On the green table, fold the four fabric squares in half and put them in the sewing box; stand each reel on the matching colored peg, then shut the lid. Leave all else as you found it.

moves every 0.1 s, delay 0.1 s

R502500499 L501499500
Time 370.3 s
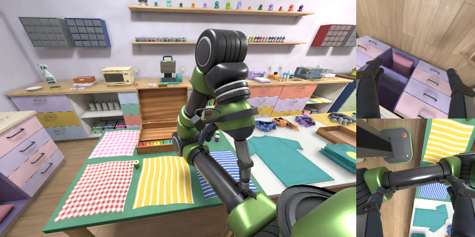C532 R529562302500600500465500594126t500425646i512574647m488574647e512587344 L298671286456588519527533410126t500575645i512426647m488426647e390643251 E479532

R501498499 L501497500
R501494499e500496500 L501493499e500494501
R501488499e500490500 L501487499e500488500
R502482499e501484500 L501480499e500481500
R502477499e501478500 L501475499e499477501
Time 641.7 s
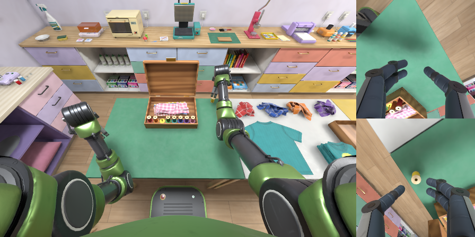C555 R572663418500600499458499409043t500469645i512530646m488529647e560624317 L402645328500600500426500567033t500526645i512475646m488476646e437657266 E500555

hold
hold
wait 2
R499498499
hold
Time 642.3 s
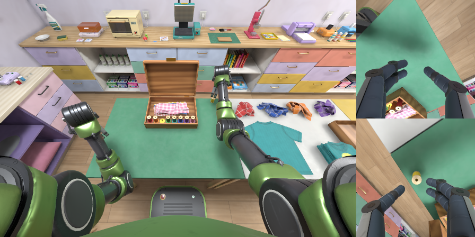C555 R572663418500600500458500409043t500469645i512530646m488529647e560624317 L402645328500600500426500567033t500526645i512475646m488476646e437657266 E500555

hold
R500499499
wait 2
R500506499
R500514499
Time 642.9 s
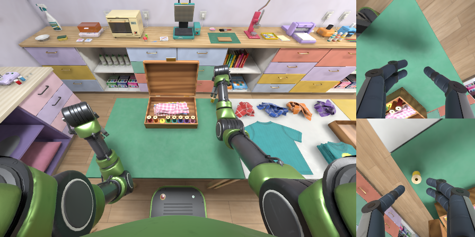C555 R572663418500600500458500409043t500469645i512530646m488529647e560624317 L402645328500600500426500567033t500526645i512475646m488476646e437657266 E500555

R501523498
R501527498
R501526498
R500522499
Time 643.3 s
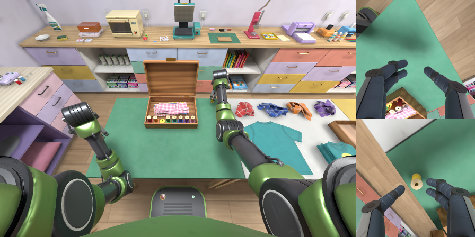C555 R572671418500600500458500409043t500469645i512530646m488529647e560625316 L402645328500600500426500567033t500526645i512475646m488476646e437657266 E500555

R500513499500500500500
hold
hold
hold
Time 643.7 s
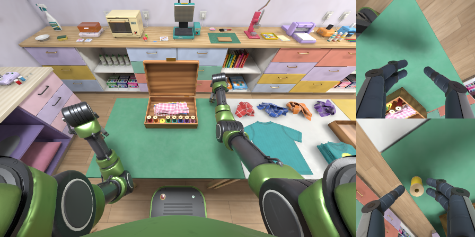C555 R572676418500600500458500409043t500469645i512530646m488529647e560625316 L402645328500600500426500567033t500526645i512475646m488476646e437657266 E500555

Rt500508500i500492500m500491500
Rt500512500i500489500m500488500
Rt500512500i500489500m500487500
Rt500505500i500490500m500494500
Rt500505500i500495500m500495500
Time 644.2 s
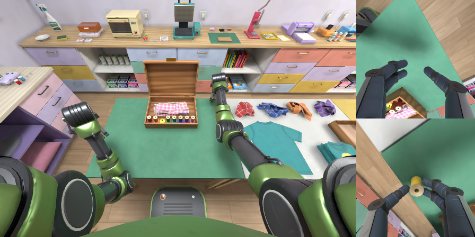C555 R572676418500600500458500409021t500480646i512519647m488517647e560625316 L402645328500600500426500567033t500526645i512475646m488476646e437657266 E500555

Rt500501500i500500499m500499500
Rt500506498i500499499m500496499
Rt500508496i500496498m500494497
Rt500509496i500494498m500493497
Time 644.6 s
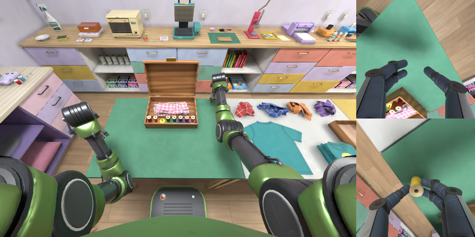C555 R572676418500600500458500409018t500482645i512519646m488516647e560625316 L402645328500600500426500567033t500526645i512475646m488476646e437657266 E500555

Rt500508497i500493498m500493497
Rt500507498
hold
Rm500493498
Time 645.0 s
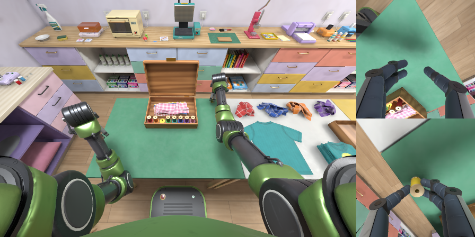C555 R572676418500600500458500409017t500483644i512518646m488516646e560625316 L402645328500600500426500567033t500526645i512475646m488476646e437657266 E500555

hold
hold
R500488499500499500500
R500475499
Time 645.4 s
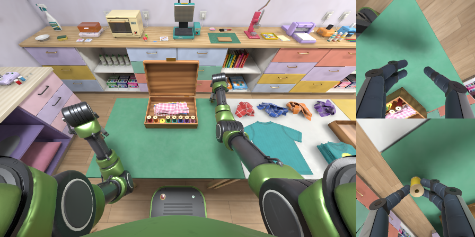C555 R572675418500600500458500409017t500483645i512518646m488516646e560625316 L402645328500600500426500567033t500526645i512475646m488476646e437657266 E500555

R498459498500498500500
R496451496499497500500
R487449492499495500500
R478453487499494501500i500493498m500492497
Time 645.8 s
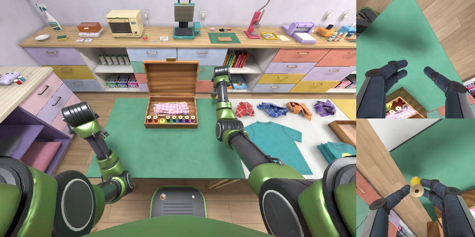C555 R570659417500600499461500408017t500483645i512518646m488516646e560624317 L402645328500600500426500567033t500526645i512475646m488476646e437657266 E500555

R468465481499494501500
R461477477499495500500t500509497i500492498
R455488473499495500500t500511496i500492497m500491497
R452495472499495500500i500491497m500490497
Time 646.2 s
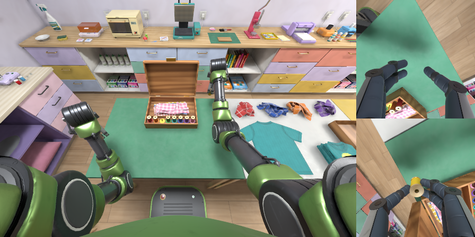C555 R556649410500600499468499405016t500483645i512518646m488515646e554627314 L402645328500600500426500567033t500526645i512475646m488476646e437657266 E500555

R451499471499496500500
R451500472499496501500t500509497i500493498m500492497
R452500472499496501500t500507498i500494498m500494498
R453499473499496501500
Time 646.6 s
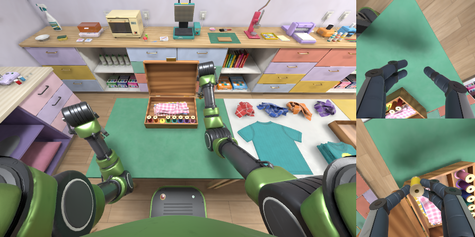C555 R538649400500600498473498404016t500483645i512518646m488515646e546633308 L402645328500600500426500567033t500526645i512475646m488476646e437657266 E500555

R453499472499496500500
R452499472499496500500
R451499471499495500500
R451499471499495501500
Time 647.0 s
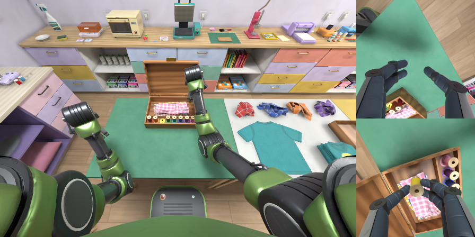C555 R520649390500600497478497402017t500483645i512517646m488515646e539636303 L402645328500600500426500567033t500526645i512475646m488476646e437657266 E500555

R451500471499495501500
R452500472499496500500
R452499472499496500500
R451499472499496501500
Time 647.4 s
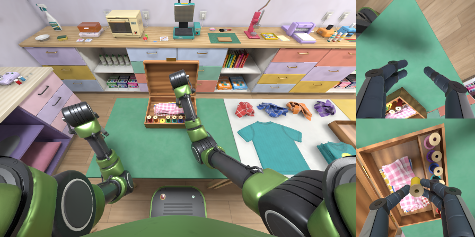C555 R502649380500600496484496401017t500483645i512517646m488515646e531638298 L402645328500600500426500567033t500526645i512475646m488476646e437657266 E500555

R451499471499496501500
R452501472499495501500
R455505473499496500500
R460511476500497500500
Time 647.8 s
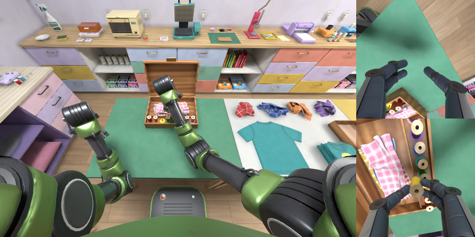C555 R484650370500600495490495401017t500483645i512517646m488515646e524638294 L402645328500600500426500567033t500526645i512475646m488476646e437657266 E500555

R472518482500498500500
R484523489
R495517496
R499508498500500501500
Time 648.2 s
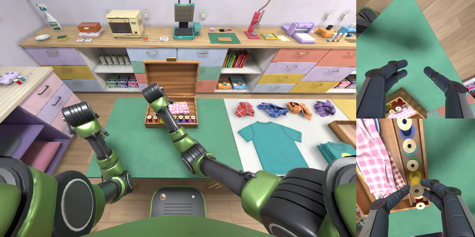C555 R476657366500600495491495400017t500483645i512517646m488515646e522639290 L402645328500600500426500567033t500526645i512475646m488476646e437657267 E500555

hold
hold
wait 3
R502499499
hold
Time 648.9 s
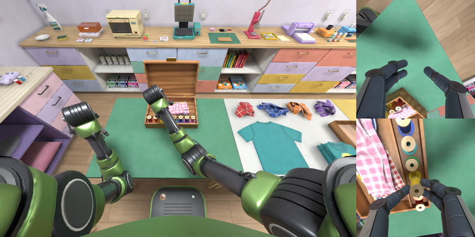C555 R476657366499600495491495400017t500483645i512517646m488515646e522640290 L402645328500600500426500567033t500526645i512475646m488476646e437657266 E500555

R502499499
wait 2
R501501499501500500500
R501503500502500500500
R501504499
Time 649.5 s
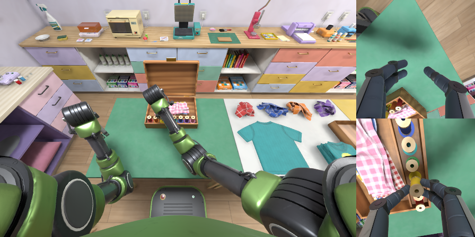C555 R476657366499600496491496400017t500483645i512517646m488515646e522640289 L402645328500600500426500567033t500526645i512475646m488476646e437657266 E500555

R501505499
R501506499
R501508499
R501509499
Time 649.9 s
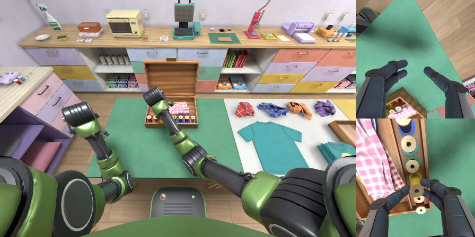C555 R476660366500600497491497400017t500483645i512517646m488515646e523641288 L402645328500600500426500567033t500526645i512475646m488476646e437657266 E500555

R501509499
R501509499
R501509499
R501508499
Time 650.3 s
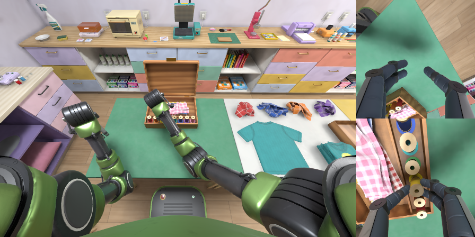C555 R476663366500600497491497400017t500483645i512517646m488515646e524642287 L402645328500600500426500567033t500526645i512475646m488476646e437657266 E500555

R501506499
R501504499
hold
hold
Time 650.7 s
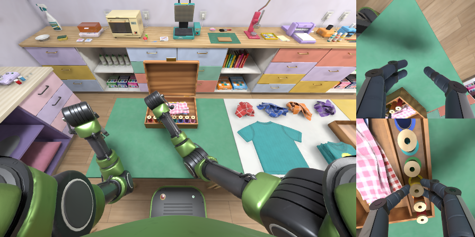C555 R476666366500600497491497400017t500483645i512517646m488515646e524642287 L402645328500600500426500567033t500526645i512475646m488476646e437657266 E500555

hold
Rt500504499i500497499m500497499
Rt500501500i500499500m500499500
Rt500498500i500502500m500502500
Rt500497500i500503500m500503500
Rt500496500i500504500m500504500
Rt500492500i500508500m500510500
Rt500490500i500509500m500512500
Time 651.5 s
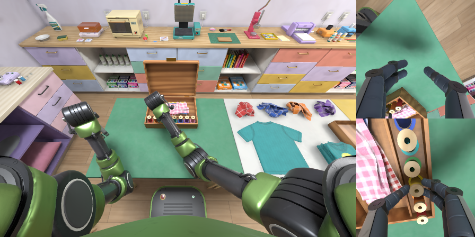C555 R476666366500600497491497400024t500479645i512521646m488519647e524642287 L402645328500600500426500567033t500526645i512475646m488476646e437657266 E500555

Rm500509500
hold
hold
Rt500499500
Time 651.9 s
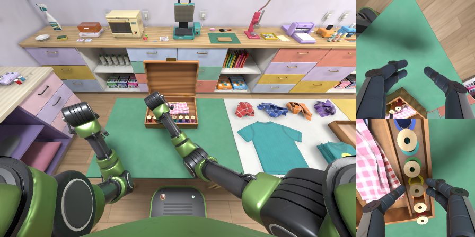C555 R476666366500600497491497400043t500469645i512529646m488529647e524642287 L402645328500600500426500567033t500526645i512475646m488476646e437657266 E500555

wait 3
R501495499
R501489499
R501479499
R501469499
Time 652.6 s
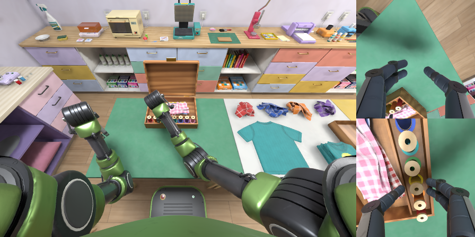C555 R476663366500600497491497400043t500469645i512529646m488529647e523642287 L402645328500600500426500567033t500526645i512475646m488476646e437657266 E500555

R501463499
R501462499
R501470499
R501483499
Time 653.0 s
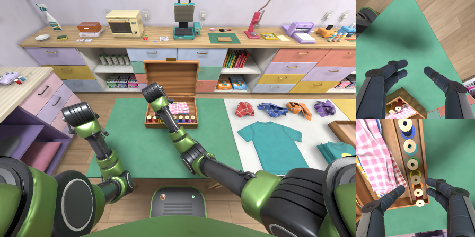C555 R476651366499600497491497400043t500469645i512529646m488529647e521639290 L402645328500600500426500567033t500526645i512475646m488476646e437657266 E500555

hold
hold
hold
B504501500
B514505500
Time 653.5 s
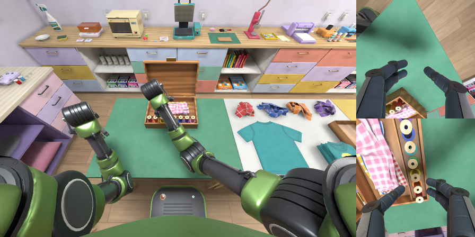C555 R476648366500600497491497400043t500469645i512529646m488529647e520637292 L402645328500600500426500567033t500526645i512475646m488476646e437657266 E500555

B526509500
B534511500
B533511500
B523508500
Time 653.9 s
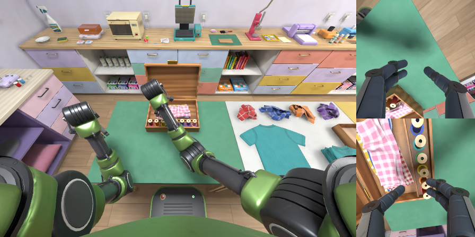C555 R476648367499600497491497400043t500469645i512529646m488529647e520637293 L402645329500600500426500567033t500526645i512475646m488476646e437657268 E500555

hold
hold
hold
hold
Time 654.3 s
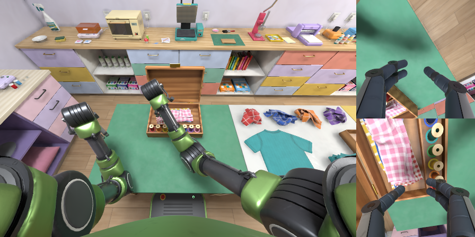C555 R477648365499600497491497400043t500469645i512529646m488529647e520638291 L402645327500600500426500568033t500526645i512475646m488476646e437657266 E500555

hold
hold
hold
hold
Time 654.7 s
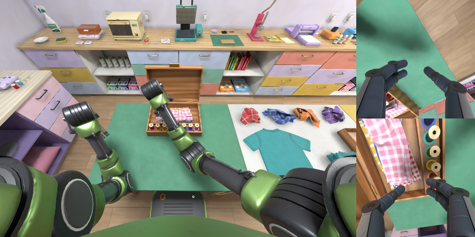C555 R476649366500600497491497400043t500469645i512529646m488529647e520637291 L402645328500600500426500567033t500526645i512475646m488476646e437656266 E500555

hold
hold
hold
hold
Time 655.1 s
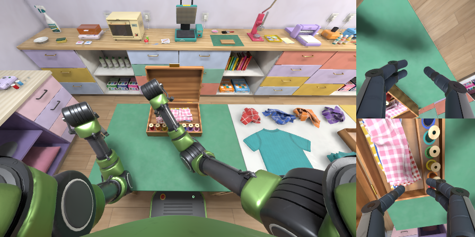C555 R476648366500600497491497400043t500469645i512529646m488529647e520637292 L402645328500600500426500567033t500526645i512475646m488476646e437657267 E500555

R503492503
R505483507501499500500
R509469514502499500500
R511460520502499500500
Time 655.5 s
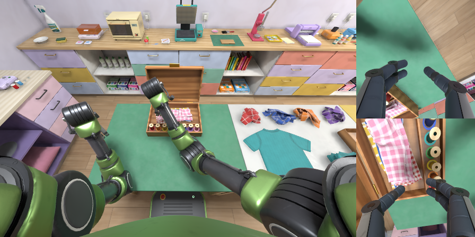C555 R477645368500600497492497400043t500469645i512529646m488529647e520635294 L402645328500600500426500567033t500526645i512475646m488476646e437657266 E500555

R513454524502499500500
R514453525503498500500
R514452524503498500500
R514451524503498500500
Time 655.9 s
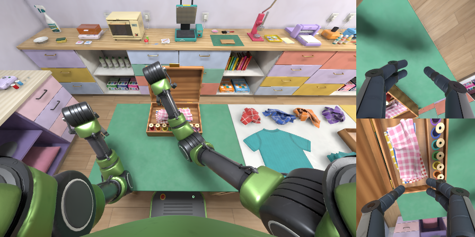C555 R481631376500600500493500400043t500469645i512529646m488529647e518628301 L402645328500600500426500567033t500526645i512475646m488476646e437657266 E500555

R514450524
R514451526503499499500
R515453528503498499500
R516456530
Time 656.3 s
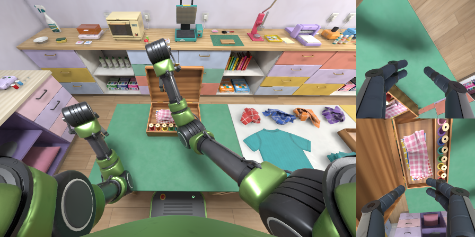C555 R486613385500600503495503400043t500469645i512529646m488529647e517617311 L402645328500600500426500567033t500526645i512475646m488476646e437657266 E500555

R517459534502498500500
R517462537502498501500
R516468540
R515476542500498500500
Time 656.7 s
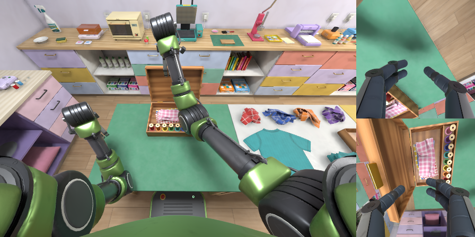C555 R492597399500600505498505400043t500469645i512529646m488529647e520599323 L402645328500600500426500567033t500526645i512475646m488476646e437657266 E500555

R512488545
R509499547499499500500
R506506539499500501500
R504507527
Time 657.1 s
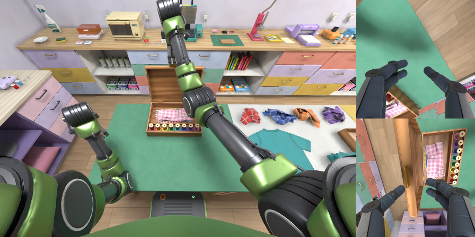C555 R496593416501600503500503400043t500469645i512529646m488529647e523582329 L402645328500600500426500567033t500526645i512475646m488476646e437657266 E500555

R502505513
R501502504
hold
R501500499500500500500
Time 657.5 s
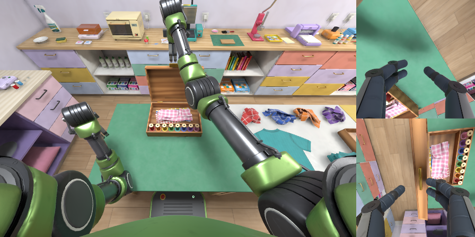C555 R497594422500600503500503400043t500469645i512529646m488529647e524579330 L402645328500600500426500567033t500526645i512475646m488476646e437657266 E500555

hold
hold
hold
R502500496t500504500i500496500m500495500
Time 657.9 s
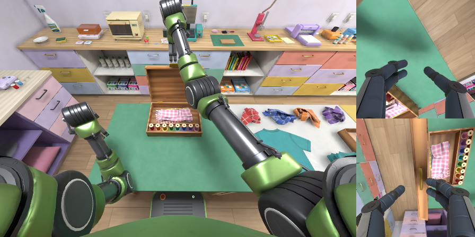C555 R497595422500600503500503400043t500469645i512529646m488529647e524579330 L402645328500600500426500567033t500526645i512475646m488476646e437657266 E500555

R502502495499500500500t500510500i500490500
R502506493m500494499
R503509492498500500500t500505500i500496500m500494500
R503512492t500503500i500497500m500495500
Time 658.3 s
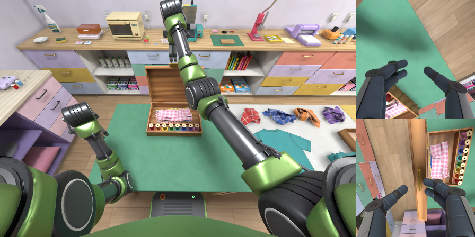C555 R497596420500600502500502400028t500478645i512521646m488524646e524582330 L402645328500600500426500567033t500526645i512475646m488476646e437657266 E500555

R503512493498500500500t500500501i500500501m500501500
R502514495t500504499i500497499m500498499
R502513497t500501500i500499500m500499500
R501511499t500505498i500496499m500495499
